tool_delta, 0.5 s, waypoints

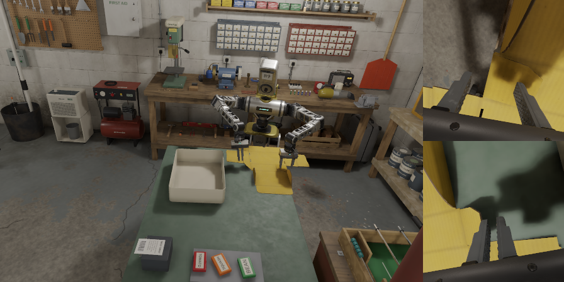R 237 1009 1522, 12 92 -38, -99 14 4, 11. L 536 1044 1510, 2 100 -1, -100 2 2, 61. Base. Camera 1926, 2 50 86, 100 -5 0

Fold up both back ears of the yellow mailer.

R505467490521499508501 L500501509501500500501 B500500500
